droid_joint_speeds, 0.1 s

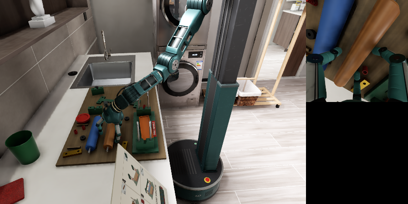R joints -45 39 43 -44 -50 -117, 545 351 35, 18 1 -98, -98 -2 -18, 87, tips 0 -52 153, 45 26 153, -45 26 153. Torso joints 835. Base. Camera 364 1038 672, -3 -83 -56, -100 5 -2

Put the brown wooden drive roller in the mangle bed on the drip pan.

[0.00, -0.01, 0.02, 0.00, -0.01, -0.01, 0.57, 0.000, 0.194, 0.000, -0.131, -0.080, 0.000, 0.131, -0.075, 0.000, 0.000, 0.000, 0.000, 0.00]
